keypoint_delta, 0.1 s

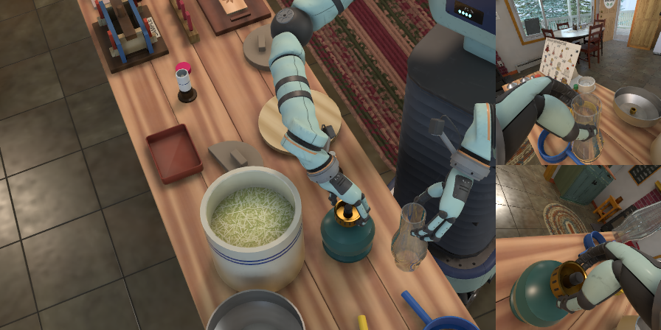R 79 1238 764, 0 100 0, 76 0 -65, 55, tips 12 5 104, 18 73 105, 3 73 105. L 182 1053 623, -64 77 2, 2 -1 100, 36, tips 13 -14 105, 17 -63 106, 3 -62 105. Base. Camera 1367, -8 81 58, 99 10 0

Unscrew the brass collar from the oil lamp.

R500500499516499529483501477t501494500i500505500m500506500 L500499501500501484501500514t501488498i500508499m500504499 B500500500
